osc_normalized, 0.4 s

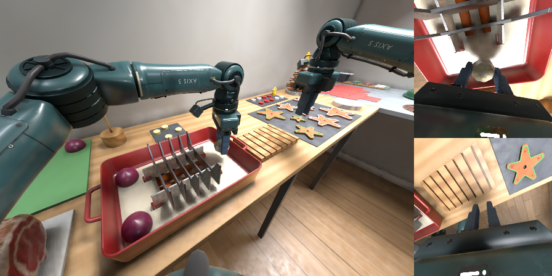R 540 -355 150, 0 1 -100, 26 -97 -1, 18. L 473 -73 65, -1 1 -100, 99 12 -1, 48. Base. Head -3 34. Camera 118 -5 339, 82 -5 -56, -5 -100 0

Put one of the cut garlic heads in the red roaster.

[0.000, 0.000, 0.000, 0.000, 0.000, 0.000, 0.67, -0.002, -0.010, -0.083, 0.000, 0.000, 0.000, 0.21, 0.000, 0.000, 0.000, 0.000, 0.000]
